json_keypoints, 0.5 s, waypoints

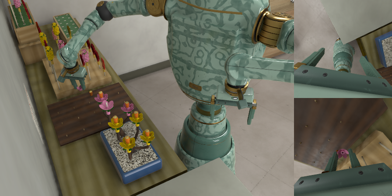R 331 -556 91, -16 -7 -99, 41 -91 0, 33. L 294 221 262, 0 0 -100, 41 -91 0, 110. Base. Camera 1011 473 949, -59 -51 -63, -62 79 -6
{"right": {"points": [349.2, -548.0, 209.3, 319.5, -532.0, 91.1, 341.5, -580.6, 91.0]}, "left": {"points": [294.1, 220.7, 381.5, 320.6, 162.0, 261.2, 267.3, 280.6, 261.8]}, "base": [0.0, 0.0, 0.000]}

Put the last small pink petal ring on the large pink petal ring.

{"right": {"points": [411.5, -419.2, 341.1, 382.6, -400.9, 223.4, 398.9, -448.9, 222.8]}, "left": {"points": [294.5, 221.1, 381.3, 320.9, 162.3, 261.0, 267.6, 280.9, 261.6]}, "base": [0.0, 0.1, 0.000]}
